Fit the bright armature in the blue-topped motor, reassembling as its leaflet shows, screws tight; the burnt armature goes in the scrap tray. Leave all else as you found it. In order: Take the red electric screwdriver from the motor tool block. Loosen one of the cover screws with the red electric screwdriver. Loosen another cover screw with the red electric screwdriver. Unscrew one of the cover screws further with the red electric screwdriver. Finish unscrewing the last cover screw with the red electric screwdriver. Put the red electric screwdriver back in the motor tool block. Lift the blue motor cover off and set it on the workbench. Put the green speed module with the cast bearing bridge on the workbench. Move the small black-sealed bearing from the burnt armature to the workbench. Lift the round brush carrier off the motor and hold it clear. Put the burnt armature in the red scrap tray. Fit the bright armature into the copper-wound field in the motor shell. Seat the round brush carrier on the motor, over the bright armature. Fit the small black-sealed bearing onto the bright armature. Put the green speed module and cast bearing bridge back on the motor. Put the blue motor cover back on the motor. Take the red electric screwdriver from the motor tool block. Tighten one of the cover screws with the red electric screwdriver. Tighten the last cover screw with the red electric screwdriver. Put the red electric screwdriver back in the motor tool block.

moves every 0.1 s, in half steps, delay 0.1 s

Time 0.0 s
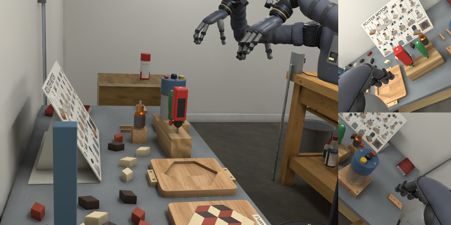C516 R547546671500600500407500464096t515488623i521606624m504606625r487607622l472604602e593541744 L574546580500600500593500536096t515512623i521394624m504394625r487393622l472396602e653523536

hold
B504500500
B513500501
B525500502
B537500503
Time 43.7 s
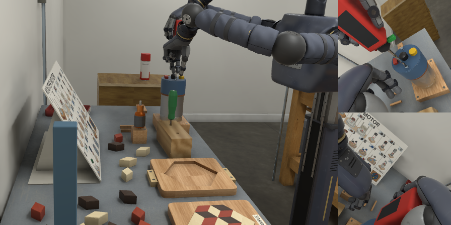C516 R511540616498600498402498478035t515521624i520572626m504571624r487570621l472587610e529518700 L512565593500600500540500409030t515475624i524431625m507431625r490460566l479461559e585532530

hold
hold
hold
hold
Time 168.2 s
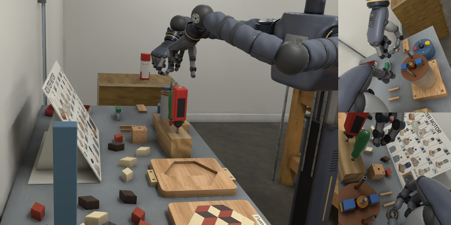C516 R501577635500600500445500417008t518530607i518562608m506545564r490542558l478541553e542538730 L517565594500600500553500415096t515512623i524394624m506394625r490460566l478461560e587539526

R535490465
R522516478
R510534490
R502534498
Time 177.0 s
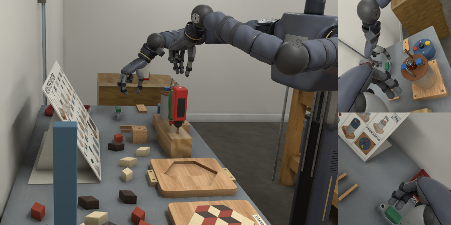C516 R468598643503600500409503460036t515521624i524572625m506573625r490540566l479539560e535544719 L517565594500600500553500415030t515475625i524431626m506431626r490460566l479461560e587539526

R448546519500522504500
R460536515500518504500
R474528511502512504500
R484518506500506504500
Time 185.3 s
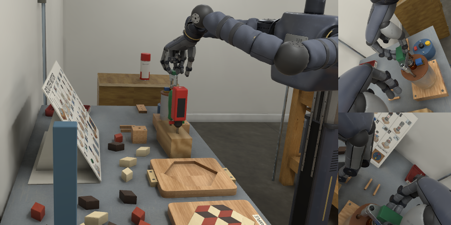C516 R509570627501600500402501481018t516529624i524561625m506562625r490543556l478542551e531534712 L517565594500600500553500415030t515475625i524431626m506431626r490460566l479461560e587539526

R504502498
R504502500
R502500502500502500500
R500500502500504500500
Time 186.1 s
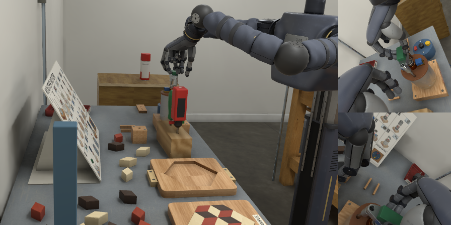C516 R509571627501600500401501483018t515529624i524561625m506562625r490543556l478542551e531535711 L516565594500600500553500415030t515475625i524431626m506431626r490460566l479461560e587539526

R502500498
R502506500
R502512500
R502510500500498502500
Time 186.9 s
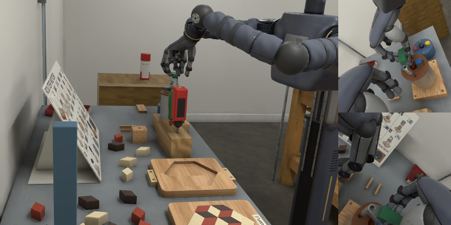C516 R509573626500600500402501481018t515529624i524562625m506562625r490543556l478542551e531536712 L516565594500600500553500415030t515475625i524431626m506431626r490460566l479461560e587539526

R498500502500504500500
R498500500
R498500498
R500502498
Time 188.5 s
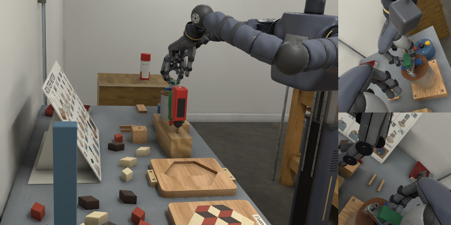C516 R509580627501600500402501481018t515529624i524561625m506562625r490543556l478542551e532539712 L517565594500600500553500415030t515475625i524431626m506431626r490460566l479461560e587539526

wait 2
Rt501506498i499497499m500498499
Rt500501500i500499500m500499500
Rt500499500i500502500m500502500
Rt500497500i500503500m500503500
Rt500496500i500504500m500504500
Rt500495500i500507500m500506500r500499502l500499501
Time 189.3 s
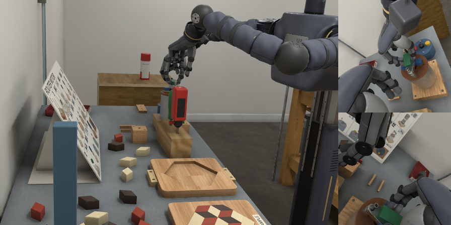C516 R509580627501600501402501481023t515527624i524564626m506565625r490543556l478542551e532539712 L517565594500600500553500415030t515475625i524431626m506431626r490460566l479461560e587539526

Rt500497500r500497503l501497503
Rt500499500r500498506l500499504
Rr500499504l500499503
Rl500499505
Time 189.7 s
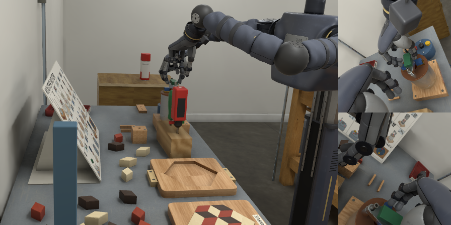C516 R509580627501600501402501481032t515523624i524570626m506570625r490540559l478540553e532540712 L516565594500600500553500415030t515475625i524431626m506431626r490460566l479461560e587539526

R500490500r500500502e500490504
R500470500l501500504e498480500
R500450500r500500502l501500502e496474496
R502438500500498500500r500500502e496470496 Le500500500
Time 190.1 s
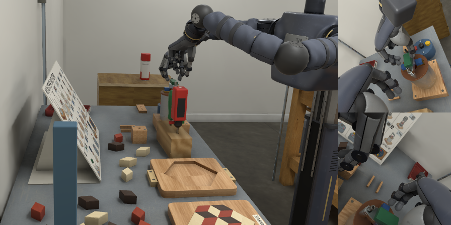C516 R509578627501600500402501481032t515523624i524570626m506570625r490540563l478539558e531537712 L516565594500600500553500415030t515475625i524431626m506431626r490460566l479461560e587539526

R500440506500492500500r500500502e502474508
R500460516500480500500r500500502
R499484524500472500500
R499500526500472500500
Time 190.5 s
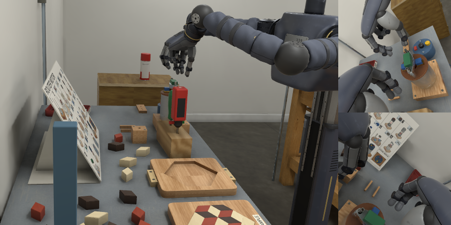C516 R509566628501600501403501474032t515523624i524570626m506570625r490540565l479539560e532532715 L517565594501600500553500415030t515475625i524431626m506431626r490460566l479461560e587539526

R499510528500470500500
R499512528498466500500
R499512530498464500500
R499512530500464500500
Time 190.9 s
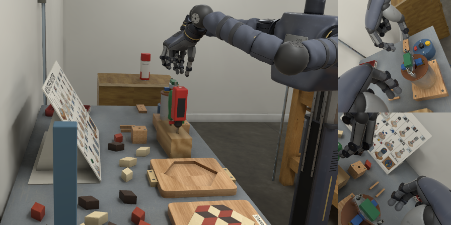C516 R509568635500600500414500449032t515523624i524570626m506570625r490540566l479539560e538534725 L516565594500600500553500415030t515475625i524431626m506431626r490460566l479461560e587539526

R499512532500464500500
R499512532500464500500
R499514530500464500500
R499512528500466500500
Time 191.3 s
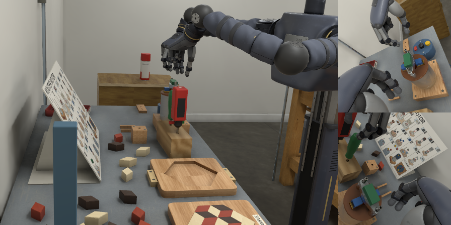C516 R509570642500600501431501427032t515523624i524570626m506570625r490540566l479539560e546535735 L516565594500600500553500415030t515475625i524431626m506431626r490460566l479461560e587539526

R497512530500466500500
R497512528498466500500
R499520528498468500500
R499526528500468500500
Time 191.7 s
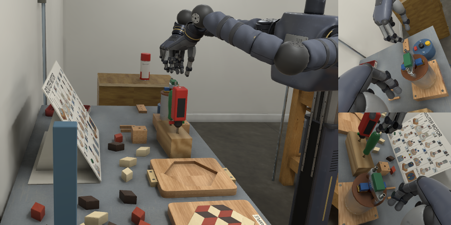C516 R508573648500600500452500412032t515523624i524570626m506570625r490540566l479539560e551536741 L517565594500600500553500415030t515475625i524431626m506431626r490460566l479461560e587539526

R499538528500468500500
R499550528500466500500
R499562530500464500500
R499566530500464500500
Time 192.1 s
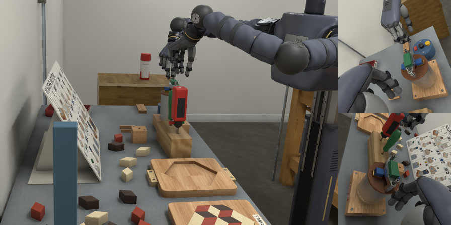C516 R508583654500600500476500403032t515523624i524570626m506570625r490540566l479539560e555537744 L517565594500600500553500415030t515475625i524431626m506431626r490460566l479461560e587539526

R499566530500464500500
R499564530500464500500
R499558526500468500500e494510494
R500550522500474500500e494508494
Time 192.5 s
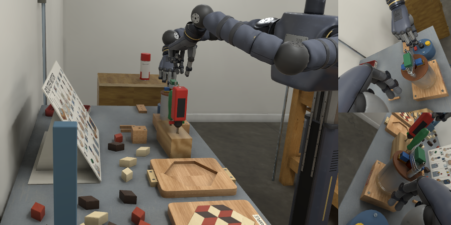C516 R508597661500600499502499400032t515523624i524570626m506570625r490540566l479539560e556540744 L516565594500600500553500415030t515475625i524431626m506431626r490460566l479461560e587539526

R500538516500480502500e494508494
R502530512502486500500e496508496
R500518506502492500500e496506496
R500508502e498502498
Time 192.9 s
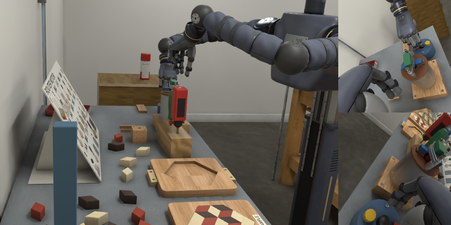C516 R508605664500600500515500401032t515523624i524570626m506570625r490540566l479539560e554542743 L516565594500600500553500415030t515475625i524431626m506431626r490460566l479461560e587539526

Re500500500
hold
hold
R498514502500498500500
R496528502500496500500
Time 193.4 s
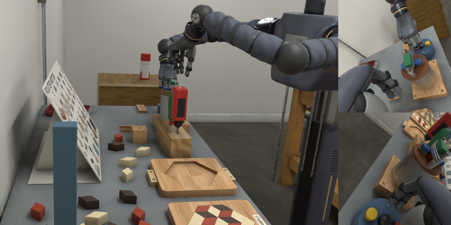C516 R508606664500600500516500401032t515523624i524570626m506570625r490540566l479539560e554543743 L517565594500600500553500415030t515475625i524431626m506431626r490460566l479461560e587539526

R498528502500496500500
R500522500
R502512500
hold
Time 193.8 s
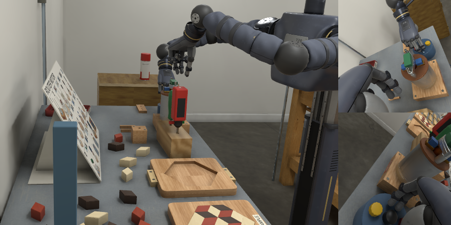C516 R507611665500600500519500402032t515523624i524570626m506570625r490540566l479539560e553544742 L516565594500600500553500415030t515475625i524431626m506431626r490460566l479461560e587539526

hold
hold
Rt500504500i500495500m500496500
Ri500494500m500495500
Rt500504500i500494500m500495500
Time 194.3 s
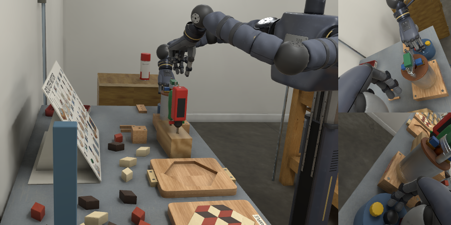C516 R507612665500600500519500402028t515525624i524568626m506568625r490540566l479539560e553545742 L516565594500600500553500415030t515475625i524431626m506431626r490460566l479461560e587539526

Rt500504500i500494500m500495500
Ri500494500m500495500
Rt500504500i500494500m500495500
Rt499500500i499498500m500499500
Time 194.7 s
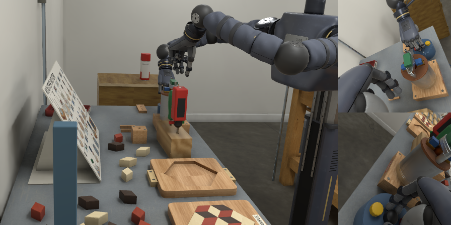C516 R507612665500600500519500402019t515528624i524561626m506563626r490540566l479539560e553545742 L517565594500600500553500415030t515475625i524431626m506431626r490460566l479461560e587539526

Rt500506499i499497499m500498499r500500499
Rt501512497i499495498m500496498r500500497l500500498
Rt501513496m500495497l501500497
Rt501510497m500496498r500500497
Rr500500497l501501497
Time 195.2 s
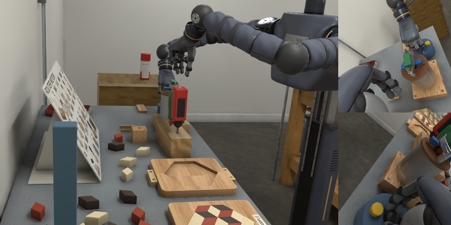C516 R507612665500600500519500402016t515530624i524560626m507562625r490540563l479539557e553545742 L516565594500600500553500415030t515475625i524431626m506431626r490460566l479461560e587539526

Rr500500497
Rr500500497l500500498
Rr500500497l500500498
R500496498
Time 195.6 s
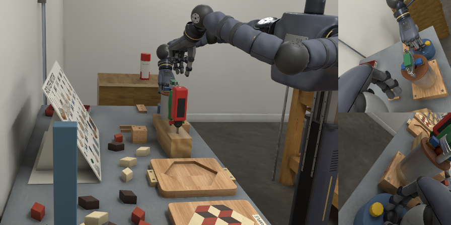C516 R507612665500600500519500402016t515529624i524560626m507562625r490540560l479540555e553545742 L516565594500600500553500415030t515475625i524431626m506431626r490460566l479461560e587539526

R500480498r500501498l500501498
R500460498
R502434492
R502414482m499495498r499501499l500501499
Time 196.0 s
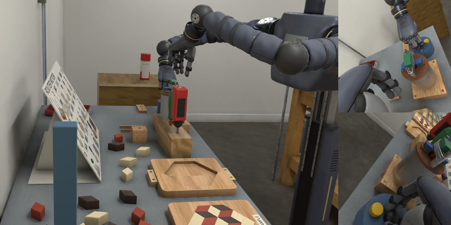C516 R507606664500600500519500402016t515529624i524560626m507562625r491541557l479540552e554543742 L516565594501600500553500415030t515475625i524431626m506431626r490460566l479461560e587539526

R503404476t501511497i498495498m499494498
R501402472t501513497i498494498r499501499e488474494
R503402472t501513496r500501499l500501499e484478488
R503404472e482482486
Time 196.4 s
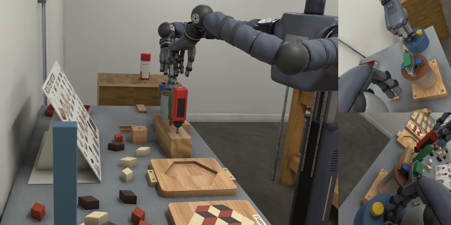C516 R507585659500600500519500402016t515530624i524560625m506562625r490542557l478541551e552539741 L516565594501600500553500415030t515475625i524431626m506431626r490460566l479461560e587539526

R503412474m500494497r500501499
R503416476i499493497m500493497
R502430480
R500446480500502500500
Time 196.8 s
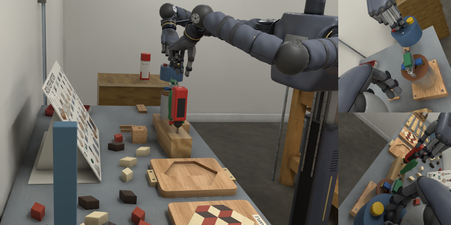C516 R508566653500600500519500402016t515530624i524560625m506562625r490543556l478542551e548535738 L516565594500600500553500415030t515475625i524431626m506431626r490460566l479461560e587539526

R503462468
R503474454
R503478432
R506478418
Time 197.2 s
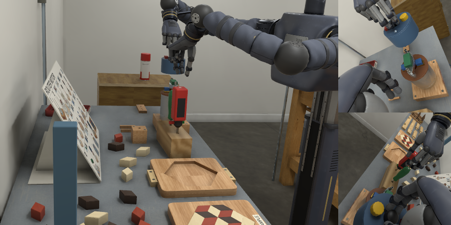C516 R509559647500600500518500402016t515530624i524560625m506562625r490543556l478542551e543533732 L517565594500600500553500415030t515475625i524431626m506431626r490460566l479461560e587539526

R506480420e465486445
R505486432498502500500
R505500452
R503516472
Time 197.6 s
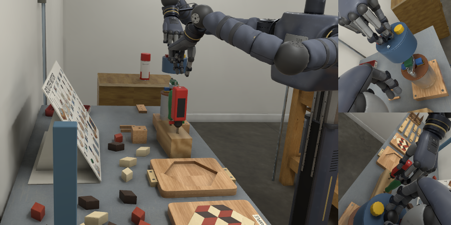C516 R510555629500600500517500402016t515530624i524560625m506562625r490543556l478542551e535531721 L516565594500600500553500415030t515475625i524431626m506431626r490460566l479461560e587538526

R500524488
R502522496
R502512500
hold
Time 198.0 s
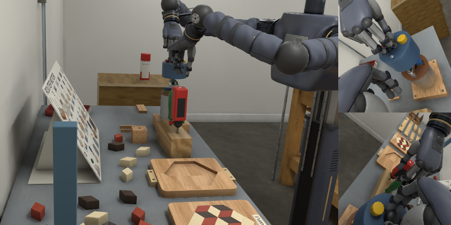C516 R510560626500600500517500401016t515530624i524560625m506562625r490543556l478542551e534533718 L516565594501600500553500415030t515475625i524431626m506431626r490460566l479461560e587538526

hold
R502516500500498504500
R502532502498496506500
R502542502
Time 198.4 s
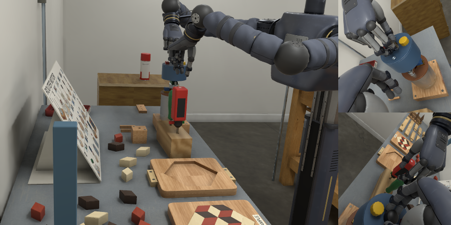C516 R510562626498600499518500402016t515530624i524560625m506562625r490543556l478542551e534534719 L517565594500600500553500415030t515475625i524431626m506431626r490460566l479461560e587538526

R500542502
R500536500
R500526500t500513496i499494498
hold
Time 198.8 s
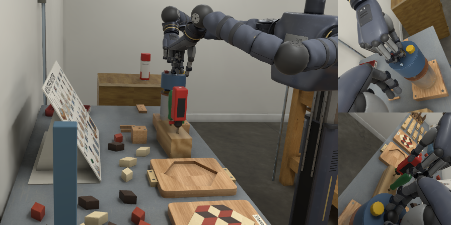C516 R510570627498600499519499402016t515530624i524560625m506562625r490543556l478542551e536538721 L516565594500600500553500415030t515475625i524431626m506431626r490460566l479461560e587538526

R502502500
hold
hold
R500504500
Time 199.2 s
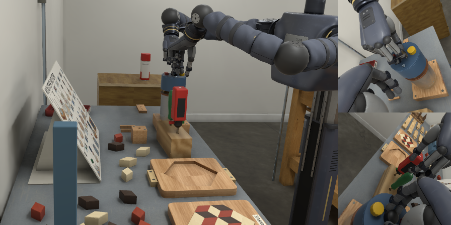C516 R510572627498600499519499402016t515530624i524559625m506562625r490543556l478542551e536538721 L516565594500600500553500415030t515475625i524431626m506431626r490460566l479461560e587538526

R500506502498498500500
R500508502
R500508500498502500500
R500508500500504500500e502496504
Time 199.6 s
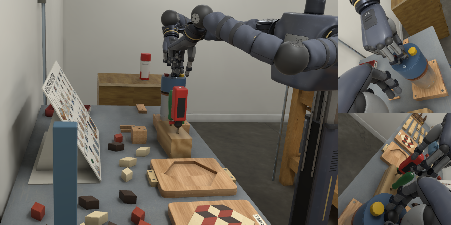C516 R510573627498600498520498402016t515530624i524559625m506562625r490543556l478542551e536539721 L516565594500600500553500415030t515475625i524431626m506431626r490460566l479461560e587538526

R502508500500504500500e502494504
R502504500
R500502500
R500500500
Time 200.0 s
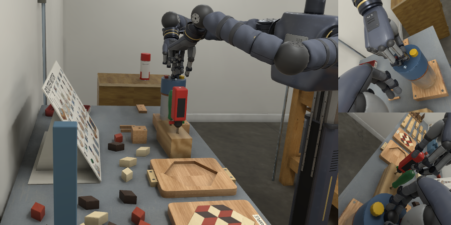C516 R510575627498600497517498402016t515530624i524559625m506562625r490543556l478542551e537539722 L517565594500600500553500415030t515475625i524431626m506431626r490460566l479461560e587539526

hold
Rt500509498i499496499m500495498
Rt500503499i500499499m500498499
Rt500499500i500501500m500501500
Rt500498500i500502500m500502500
Rt500497500i500503500m500503500
Rt500496500i500504500m500504500
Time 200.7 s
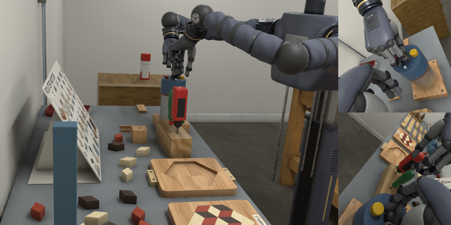C516 R510575627498600497517498402019t515528624i524561625m506564625r490543556l478542551e536539722 L516565594500600500553500415030t515475625i524431626m506431626r490460566l479461560e587538526

Rt500495500i500508500m500506500r500498504l500498504
Rt500497500r500499503l500499503
Rr500498506l501498506
Rl500500503
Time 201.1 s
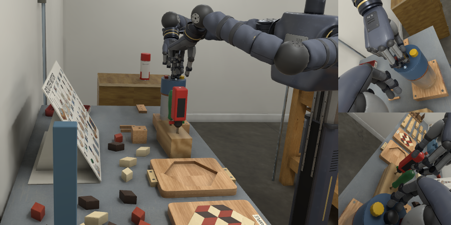C516 R510575627498600497517498402030t515524624i524569625m506570625r490541558l478541553e536539722 L516565594500600500553500415030t515475625i524431626m506431626r490460566l479461560e587538526

R500498500l500500503
R500480500r500500502l500500502
R500460500r500500502
R502448498r500500502
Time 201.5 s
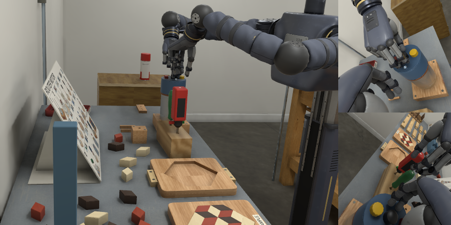C516 R510573627498600497517498402032t515523624i524570625m506570625r490540563l478540557e536538722 L516565594500600500553500415030t515475625i524431626m506431626r490460566l479461560e587538526

R502450498r500500502l501500501
R500468500r500500502
hold
Rl500499501
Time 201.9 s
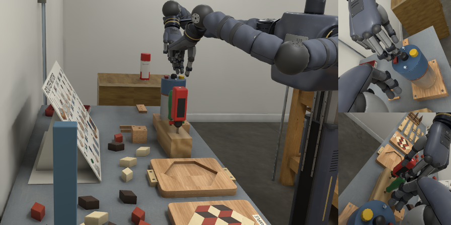C516 R510564627498600497517498402032t515523624i524570625m506571625r490540565l479540559e536535721 L517565594500600500553500415030t515475625i524431626m506431626r490460566l479461560e587538526

hold
hold
Rt500496501i499506501m500502500r500500501
Rt500486503i499517503m500511502r500498512l501499504
Rt500474501i498525502m499523502r498512541l501500525
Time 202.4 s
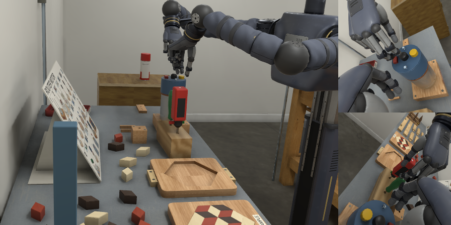C516 R510563627498600497517498402037t514521625i524574626m506572625r490540567l479539560e535535721 L517565594500600500553500415030t515475625i524431626m506431626r490460566l479461560e587538526

Rt501471498i498528498m498530500r496539553l497524546
Rt501479496i498518496m498523498r497564539l492558539
Rm499513498r500548516l492562515
Rt500496499r501524501l496537497
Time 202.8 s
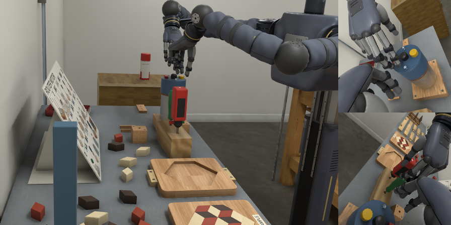C516 R510564627498600497517498402096t515490624i521602625m504603626r487588624l474578610e535535721 L516565594500600500553500415030t515475625i524431626m506431626r490460566l479461560e587538526

Rr501512498l500513495
Rm500501500
R500500498500502500500t500509502i500498500m500496500r500500499l501490505 L502500496
R502500490500508500500t500511501i500490500m500489500r500490499l500495503 L508500482500502500500
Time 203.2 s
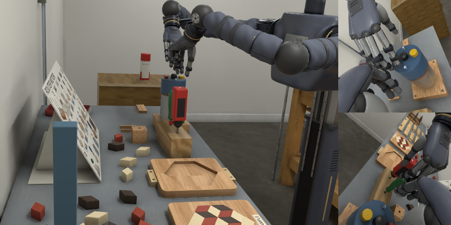C516 R510564627498600497517498402096t515488623i521602625m504606626r488606622l472601604e535535721 L517565594500600500553500415030t515475625i524431626m506431626r490460566l479461560e587538526

R502498478500514500500t500514501m500489500r500489499l500494503 L519500462
R503498462500522500500t500511500i500494499m500489500r500489500l500496502 L529500437500504500500
R505498450500532500500t500504500m500495500r500495500 L540500417500504500500
R505498444500536500500t500503500i500497500m500495500r500495500 L544500405500504500500
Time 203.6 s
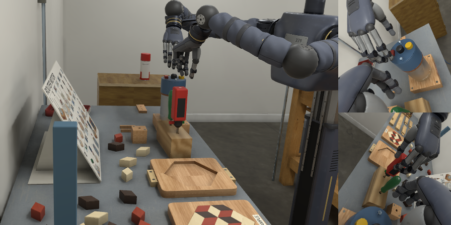C516 R510563622498600498507498400075t515503625i521592626m504594626r488593621l472593608e534535719 L520565586500600500551500414030t515475625i524431626m506431626r490460566l479461560e592540521

R505498444500536500500m500496500r500497500e483480466 L546500403500506500500e565502445
R505498444500536498500i500497500 L546498403500506500500
R505496444500538498500t500503500i500500499m500499500 L546498403500506500500
R505498444500538500500t500508500i500497500m500499500 L546500403500506498500
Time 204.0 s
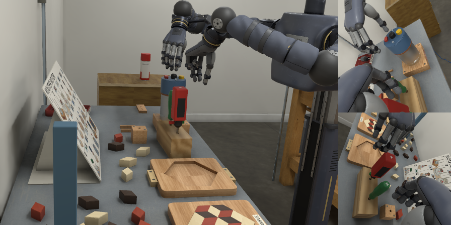C516 R511563609499600499476498403068t515506625i521588626m504588626r488588622l472590609e531531711 L531565562499600500548500412030t515475625i524431626m506431626r490460566l479461560e606541509

R503498444500538500500t500501500i500499500 L546502403500504498500
R505500444500538500500t500498500 L546500403500504500500
R505498444500536500500 L544500405500506500500e557492475
R505496446500536500500 L544500407500506498500
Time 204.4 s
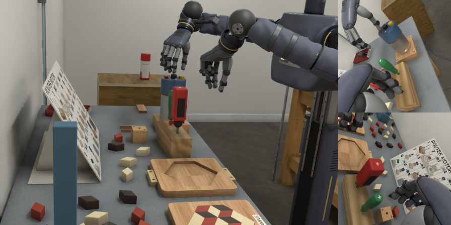C516 R512563596499600500449499414065t515508625i521587626m504587626r488588622l472590609e527528699 L541565541499600500544501410030t515475625i524431626m506431626r490460566l479461560e620543501

R503498446500538500500 L542500411498504498500
R503498444500538500500 L536500425498504500500
R503498444500538500500 L529500439500504500500
R505498444500536500500e504480424 L521500454
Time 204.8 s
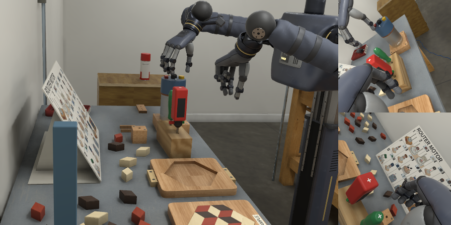C516 R513562584499600500427499432066t515507625i521587626m504587626r488588622l472590609e525525683 L550565523499600500541500409030t515475625i524431626m506431626r490460566l479461560e630541498

R505498446500536500500 L515500470
R505498448500536500500 L508498484
R505498450500534500500
R503500456500530500500
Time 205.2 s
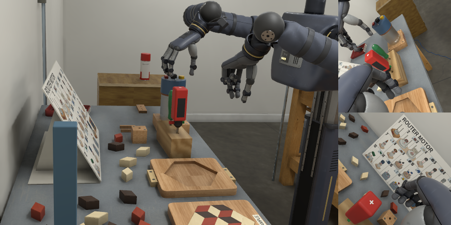C516 R514562573500600500413500451066t515507625i521587626m504587626r488588622l472590609e527522666 L553565517500600500541500409030t515475625i524431626m506431626r490460566l479461560e634541497

R503500464500524500500
R503498474500518500500
R500498482500512500500
R500500492500506500500 L500500502
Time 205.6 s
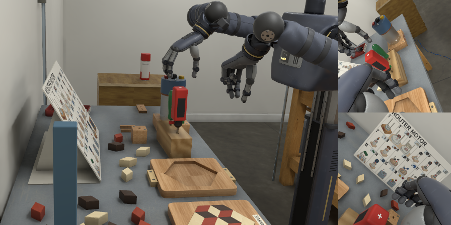C516 R514562565500600501405500469066t515507625i521587626m504587626r488588622l472590609e530521654 L553565517500600500541500409030t515475625i524431626m506431626r490460566l479461560e634541497

hold
hold
hold
R500514496498500500500
